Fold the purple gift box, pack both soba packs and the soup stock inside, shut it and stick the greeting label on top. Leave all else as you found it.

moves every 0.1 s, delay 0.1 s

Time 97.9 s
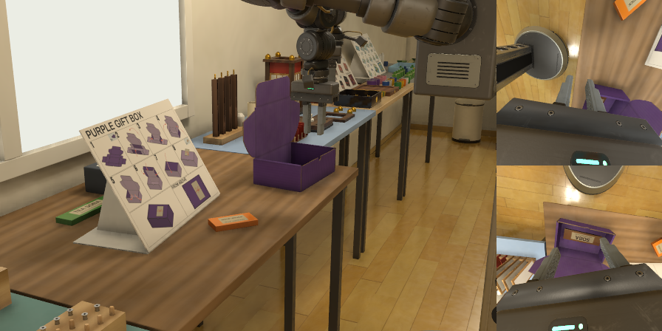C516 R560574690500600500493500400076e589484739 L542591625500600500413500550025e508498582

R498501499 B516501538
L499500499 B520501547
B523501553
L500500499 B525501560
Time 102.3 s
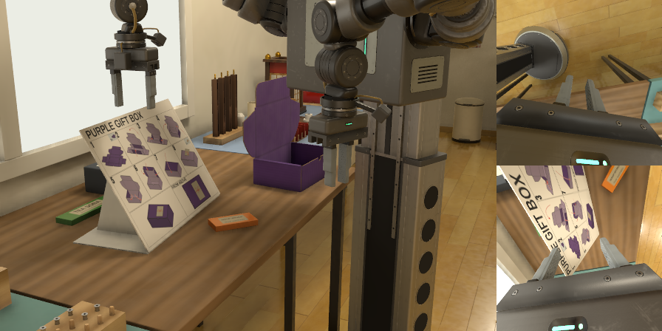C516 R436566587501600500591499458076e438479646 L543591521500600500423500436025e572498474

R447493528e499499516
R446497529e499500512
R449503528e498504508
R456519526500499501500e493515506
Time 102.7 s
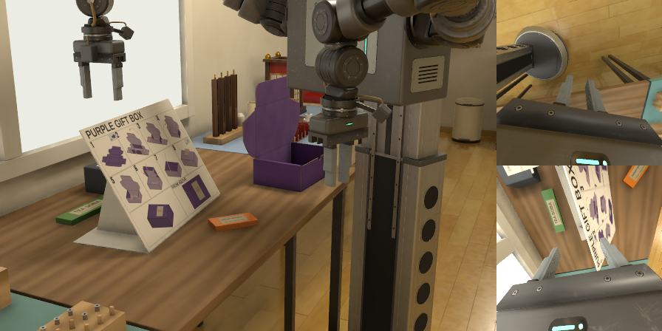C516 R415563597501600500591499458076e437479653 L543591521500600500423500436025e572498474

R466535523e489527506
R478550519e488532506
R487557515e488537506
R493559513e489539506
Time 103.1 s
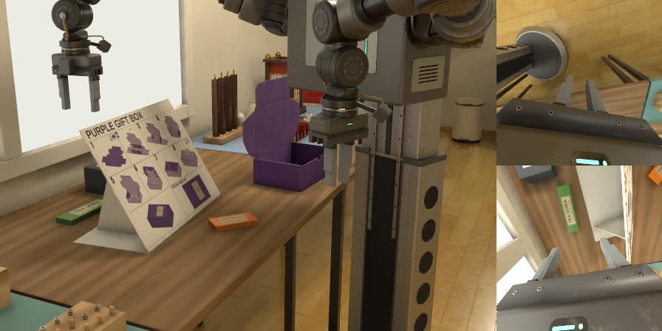C516 R401574606501600500591499459076e434487655 L543591521500600500423500436025e572498474

R496559511e490543508
R496559511e492543505
R496560511e494542502
R495559511e496544502
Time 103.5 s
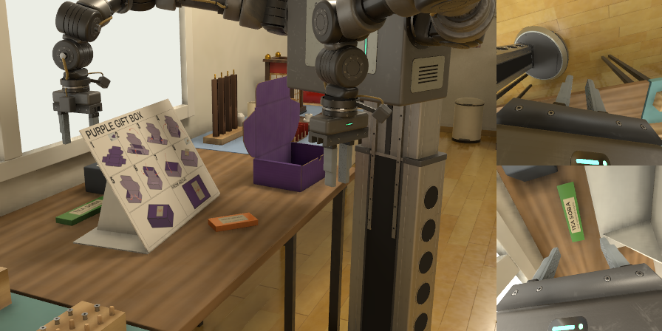C516 R399597610500600500591500459076e430503657 L544591521500600500423500436025e572498474

R496555511
R498538508
hold
hold
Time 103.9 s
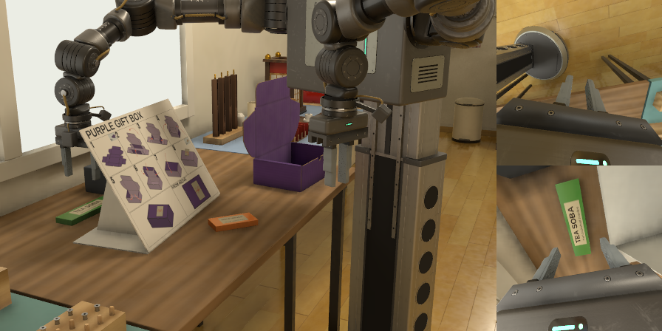C516 R397617614501600500591500459076e429517657 L543591521500600500423500436025e572498474

hold
R500499500
R501511503
R503530509500501500500
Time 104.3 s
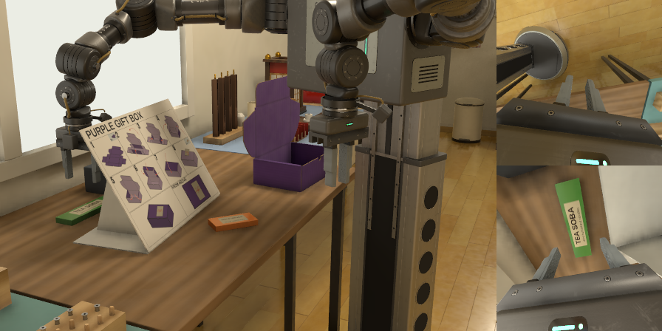C516 R397618614500600500591500459076e429518658 L544591521500600500423500436025e572498474

R505544513
R504543511500502500500
R502537507
R501530502
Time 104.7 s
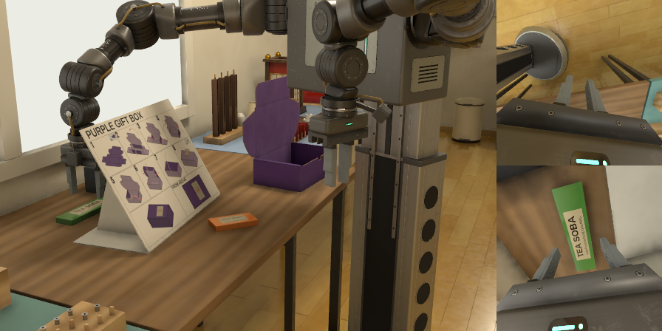C516 R398631618500600500591500458076e429526658 L543591521500600500423500436025e572498474

R501522501
R500511500
R500503500
hold
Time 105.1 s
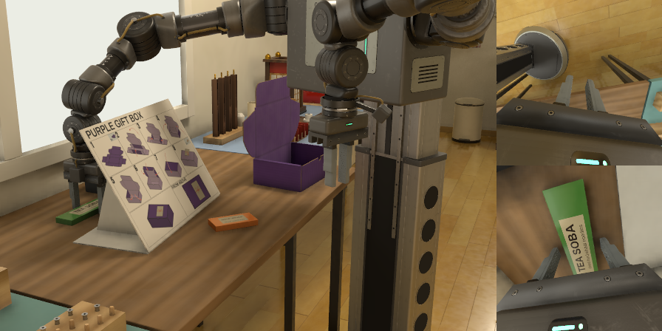C516 R398640619500600500590500457076e430532656 L543591521500600500423500436025e572498474

R501500500500500500472
hold
hold
hold
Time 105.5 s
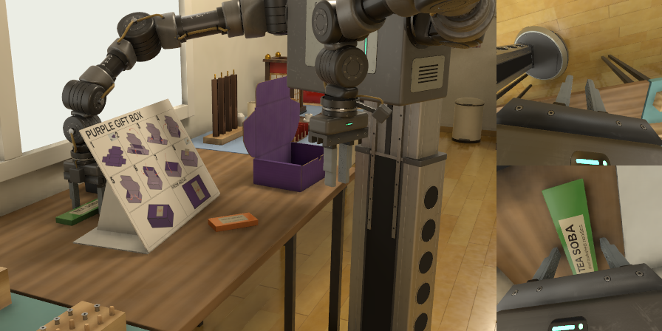C516 R398640619500600500590500457075e430533656 L543591521500600500423500436025e572498474

hold
hold
hold
R500499500500500500494
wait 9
R501476497e497480503
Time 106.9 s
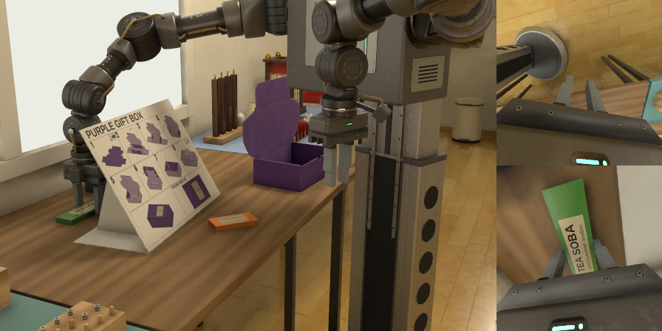C516 R398640619500600500590500457052e430532656 L543591521500600500423500436025e572498474

R501453494e495466507
R500436489
R502437486
R502437483
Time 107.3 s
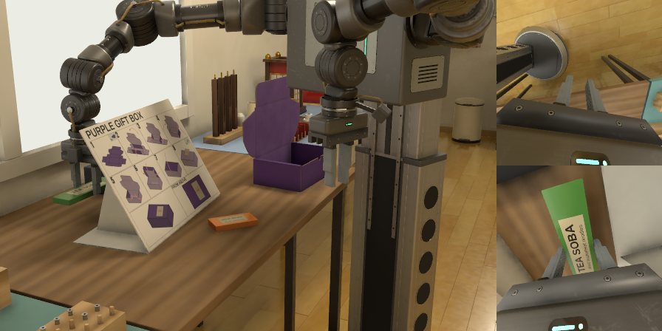C516 R399624616500600500590500457052e429523659 L543591521500600500423500436025e572498474

R501439482
R500438482
R501437482e503464489
R502437482e505462487
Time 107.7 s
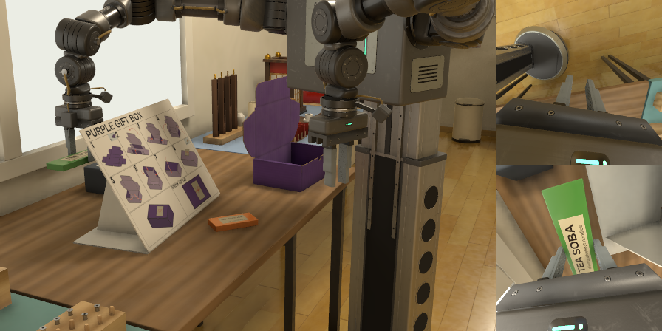C516 R399600609500600499590500457052e429510658 L543591521500600500423500436025e572498474

R504438481e507459485
R507439481e510456484
R512441481e513453484
R522448479e514457486
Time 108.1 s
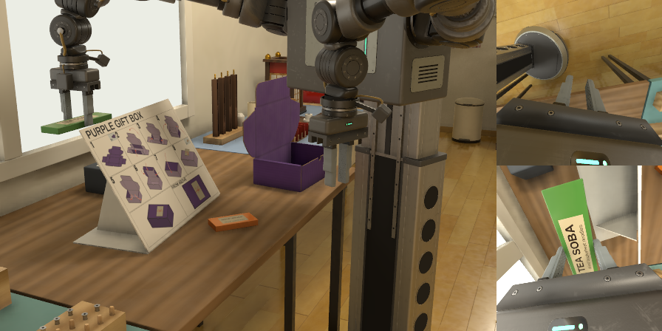C516 R401577602500600500590500457052e432495654 L543591521500600500423500436025e572498474

R533455475e515460487
R542465472e514468487
R547471470e513474486
R550476469e515474483
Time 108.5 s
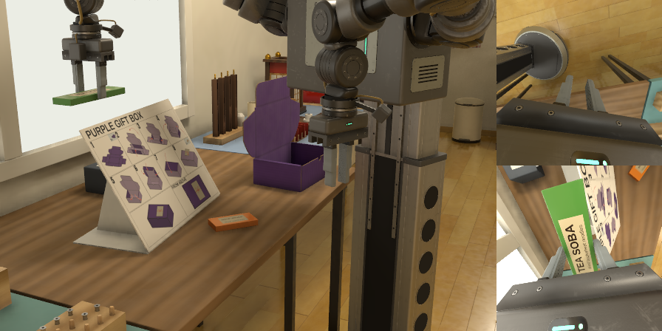C516 R414561593500600500590500457052e437479649 L543591521500600500423500436025e572498474

R551477468e516475480
R551478468
R548479470
R532485479
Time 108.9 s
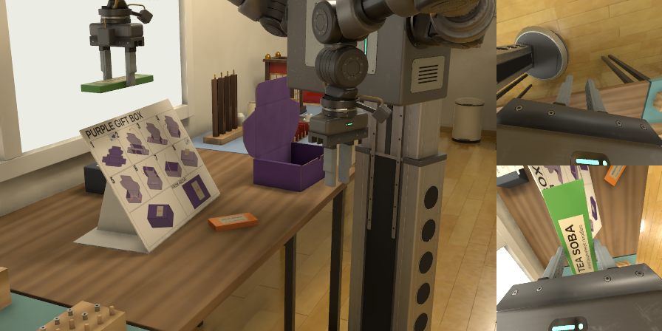C516 R433552582500600500590500457052e443470643 L543591521500600500423500436025e572498474

R514494491
hold
hold
hold
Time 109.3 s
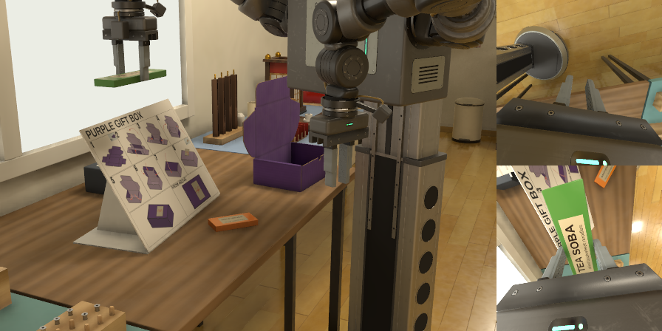C516 R439550578500600500590500457052e445468639 L543591521500600500423500436025e572498474

hold
R501499499
R501499499
hold
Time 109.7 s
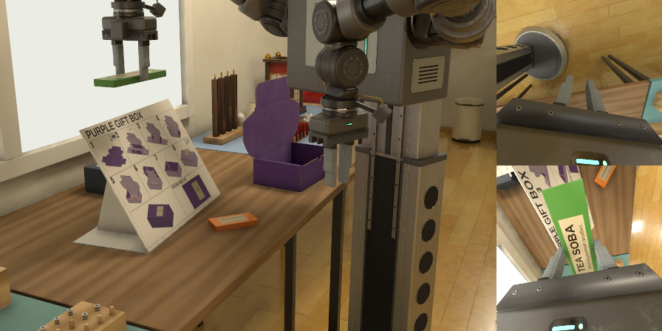C516 R439550578500600500590500457052e445468639 L544591521500600500423500436025e572498474

hold
hold
hold
hold
B498500496
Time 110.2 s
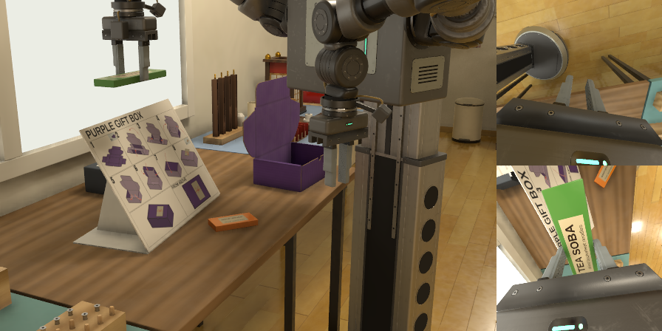C516 R439550578500600500590500457052e445468639 L543591521500600500423500436025e572498474

B495500488
B491500479
L500499502 B488500470
R501499503 B484501462
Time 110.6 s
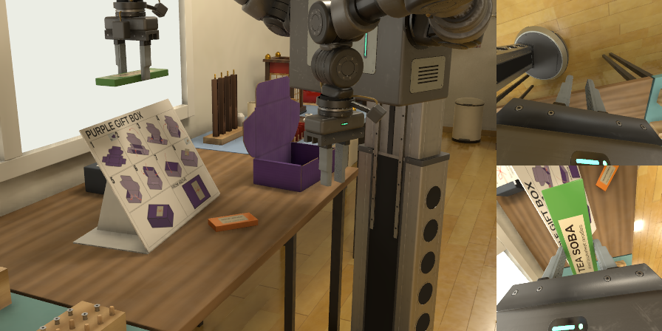C516 R439550585500600500589500454052e447468644 L541591524500600500421500439025e569498475

B480501454
B477501447
R501499502 B475501442
B472502434
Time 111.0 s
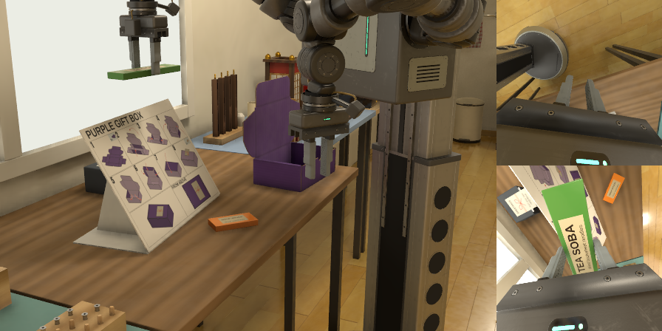C516 R442550610500600500581500442052e457468665 L535591535500600500413500451025e557498482

L500500501 B470502429
R501499502 B468502425
B466502421
B464503416
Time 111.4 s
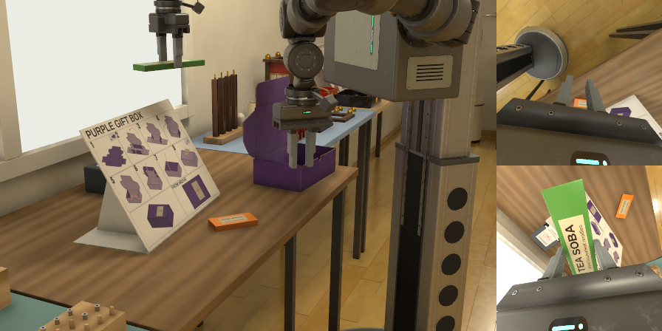C516 R453550646500600500568500426052e479468696 L528591553500600500405500470025e540498496

R502498500 B464503415
L501499500 B463503415
B463503414
B463503414
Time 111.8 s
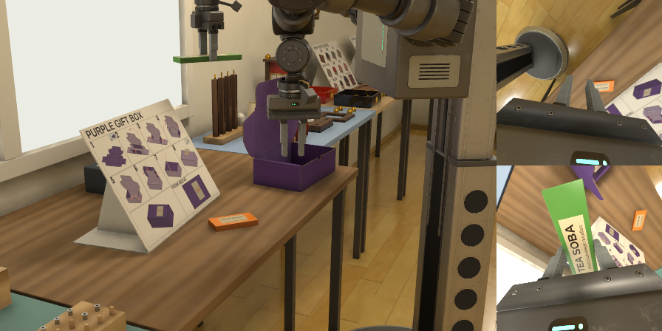C516 R476550684500600500547500412052e513468726 L526591576500600500400500494025e523498518

B465503416
B465503418
B466503421
B468503427
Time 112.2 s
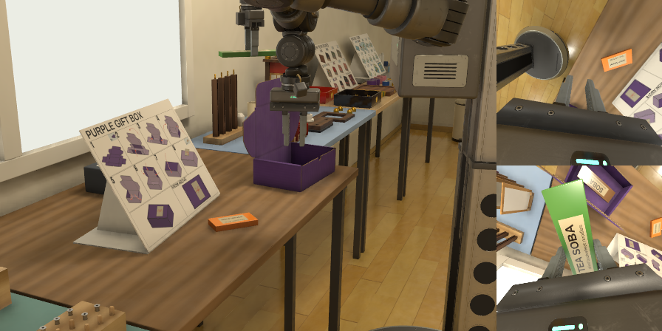C516 R507550715500600500524500403052e553468747 L529591598500600500402500519025e512498543

B471502432
B473502437
B475502443
R499500499 B478502449
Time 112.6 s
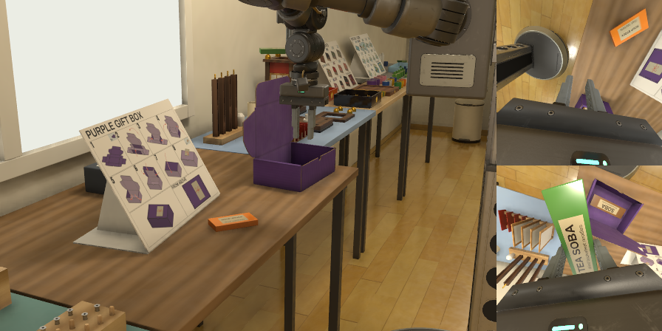C516 R537550734500600500505500400052e590468757 L536591615500600500407500538025e508498565

R499500499 L500500499 B482501457
B485501466
B489501473
R498499499 B492501481
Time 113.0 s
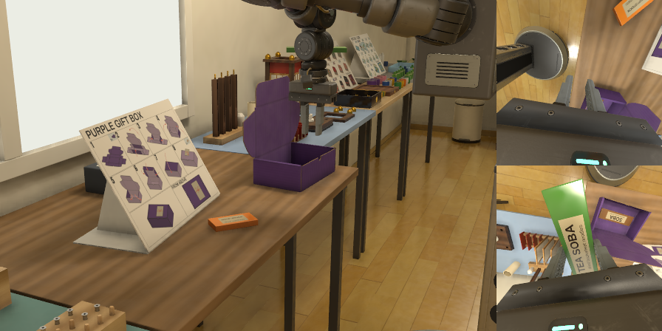C516 R557550742500600500493500400052e613468759 L542591624500600500412500548025e508498579

R498499499 L499500499 B496501489
hold
L500500499
hold
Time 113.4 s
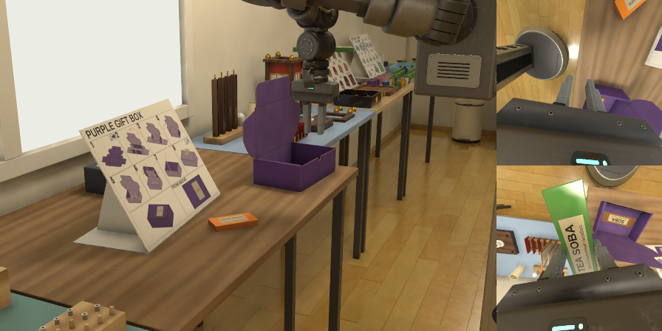C516 R560550743500600500491500400052e619468759 L543591626500600500414500550025e508498582

hold
hold
hold
hold
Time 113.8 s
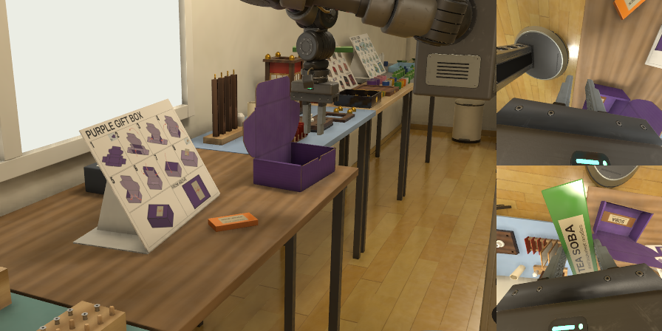C516 R560550744500600500491500400052e620468759 L543591626500600500414500550025e508498583

hold
R506514482500492500500 B500500500
R513528464500484500500
R518538452500479500500
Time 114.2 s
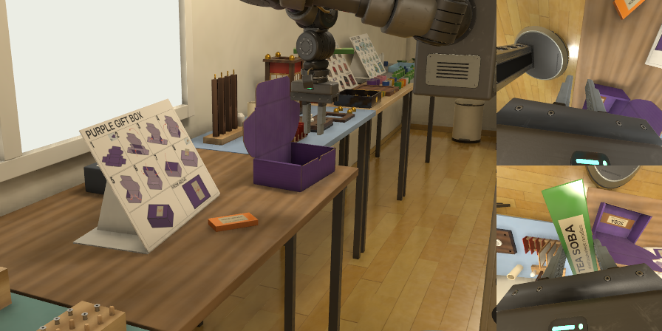C516 R562553740500600500497500400052e620468759 L543591626500600500414500550025e508498583

R516537452500479500500
R513538453499479500500e478515494
R508540455499479500500
R502543457499479500500
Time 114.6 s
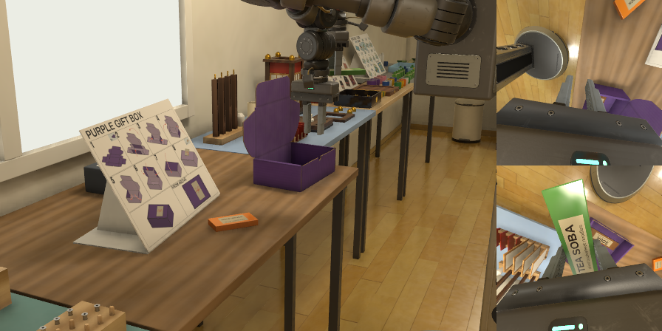C516 R568568722500600500524500403052e614475759 L543591626500600500414500550025e508498583

R495545459500479500500
R487546461500479500500
R480547465500478500500e459532471
R474546470500478500500e462533469
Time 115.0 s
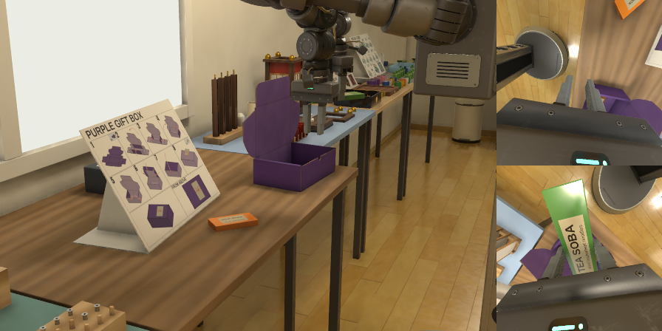C516 R565585707500600500550500414052e599485751 L543591626500600500414500550025e508498583

R468544476500478501500e466532468
R462542482500479501500e470532469
R456541486500479501500e472532466
R453541488500479501500e474532463
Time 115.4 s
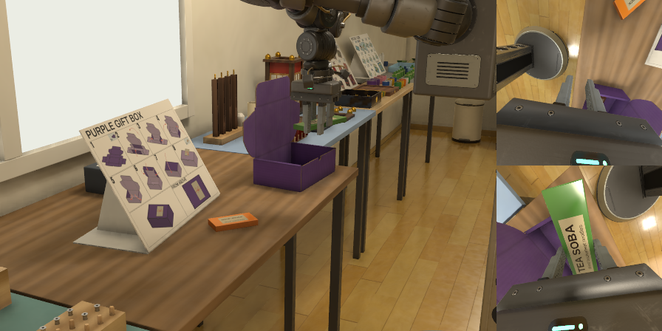C516 R553602697501600500573499432052e586497739 L543591626500600500414500550025e508498583

R454538490500480501500
R469525494500487501500
R486510498500494501500
hold
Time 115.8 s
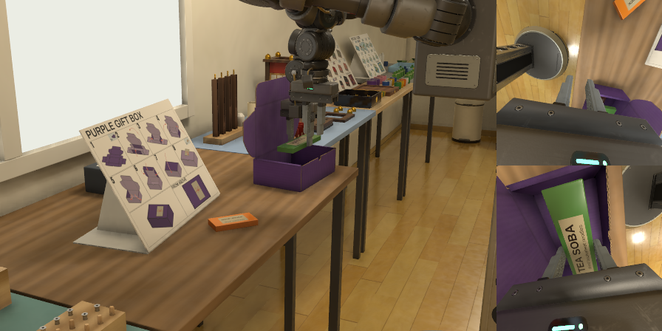C516 R539615693501600500586499449052e578509726 L542591626500600500414500550025e508498583

hold
hold
hold
R499499500
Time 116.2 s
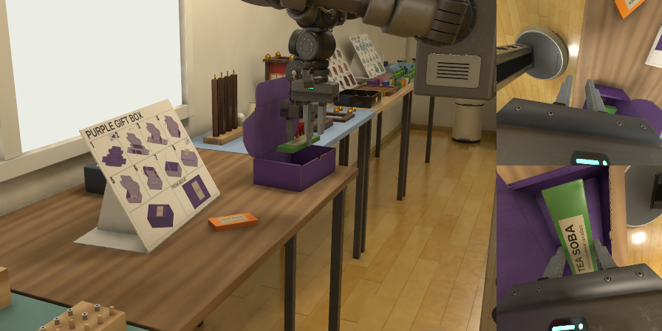C516 R539615694500600500586500450052e578509726 L543591626500600500414500550025e508498583

R499499501
hold
R500500501
hold
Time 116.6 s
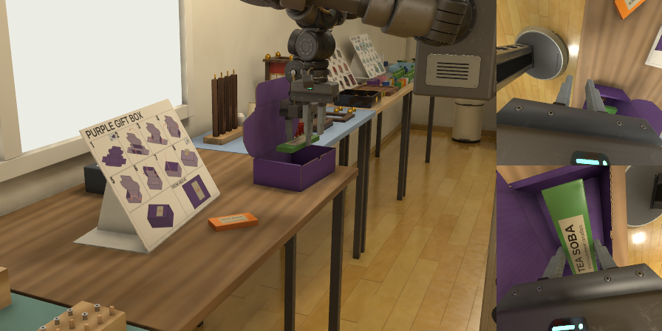C516 R539615694500600500586500450052e578509726 L543591626500600500414500550025e508498583

hold
hold
R501519498
R502537496
R503547496e496543495
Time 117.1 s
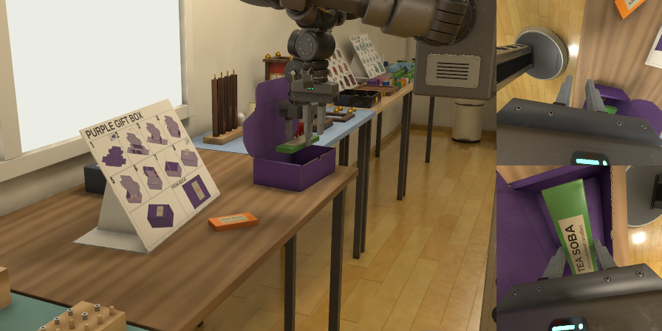C516 R538616694500600500586500449052e577510726 L543591626500600500414500550025e508498583

R501540498e498539496
R500530500
R500522500500501501513
R501513500
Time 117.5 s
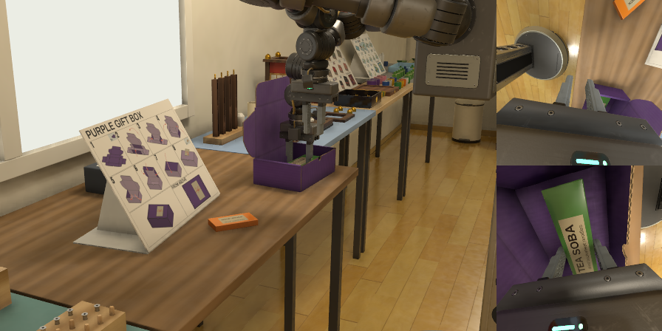C516 R539633693500600500586499450052e577525724 L542591626500600500414500550025e508498583

hold
R500500500501500500500
hold
hold
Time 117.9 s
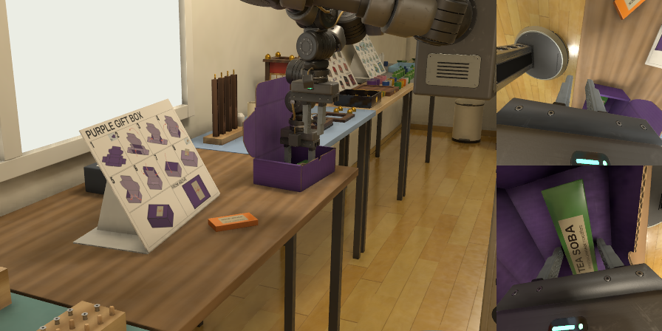C516 R539636693500600500586500449065e577528723 L543591626500600500414500550025e508498583

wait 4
R501500500
hold
hold
hold
R500477500 L483508490500506500513e500499482
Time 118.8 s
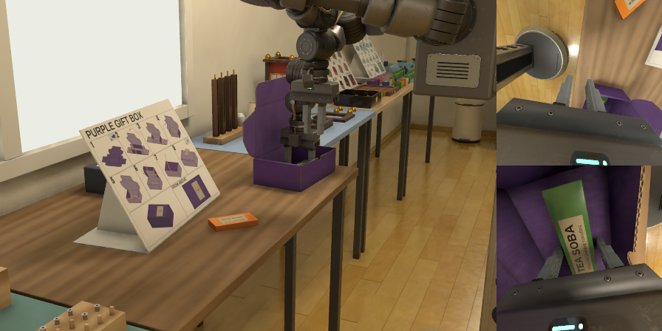C516 R539636693500600500586500449065e577527723 L543591626500600500414500550025e508498583

R501455502 L466517481500512500526e499505464
R505444509 L455523474500515500500
R514452518 L455524473501515500529
R524466532 L454523474500516500500
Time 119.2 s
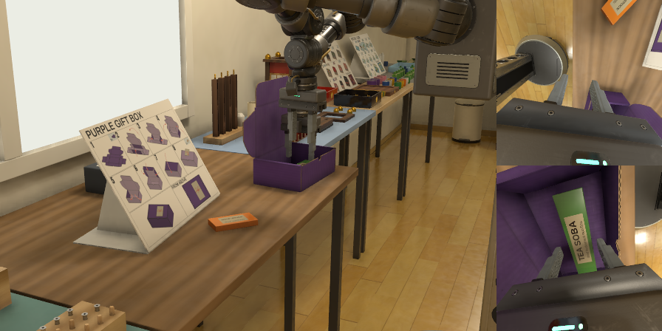C516 R540623694499600501586501449065e578517727 L533596620500600500420501561049e508500572

R532480543e526478545 L455523475500516501513
R537490550499500499500e531483548 L455522475500516501500
R538492551e534485546 L455523475500516501500
R538491550 L454523474500516501500
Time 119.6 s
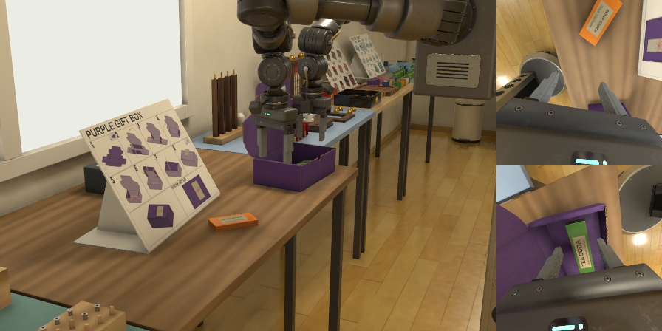C516 R550613708500600500586501449065e586508743 L516605610501600500435501576076e509507557

R537490549 L454523474500516501500
R536491549 L454523474501516501500e504517484
R535492547e545497539 L457521476501515501500e502516488
R523495531e532503527 L472514484500510501500
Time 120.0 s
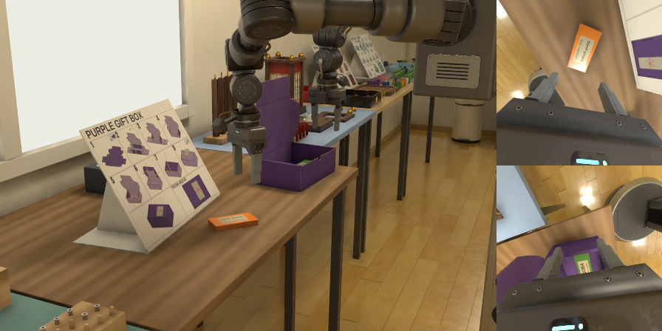C516 R564610728500600500586500449065e601503760 L498614599501600500452500588076e511513549

R511498514 L487506493
hold
R500500500
hold
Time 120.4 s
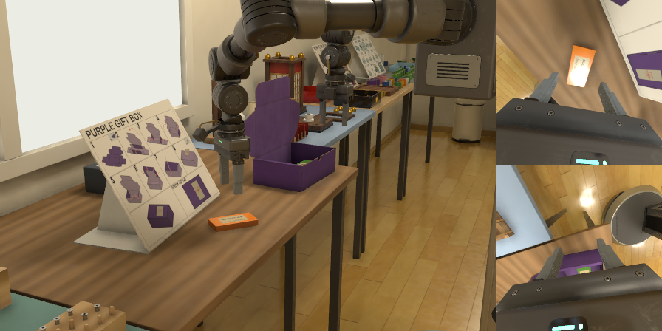C516 R570609736500600500586500449065e609504767 L491618595500600500460500592076e511515548

L501511501
L502531503
L502545503
L501545502
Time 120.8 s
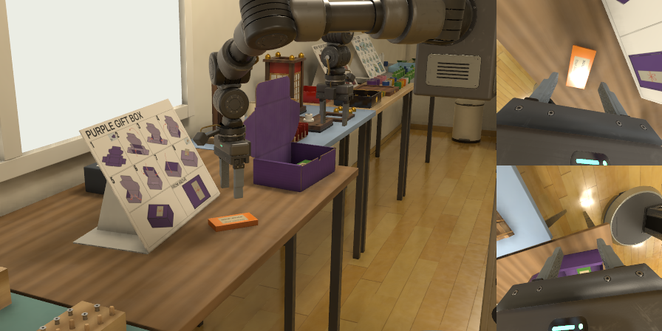C516 R570609736500600500586500449065e609504767 L491622596500600500460500592076e511518549

L500537501
L501530501
L501521500
L501511500
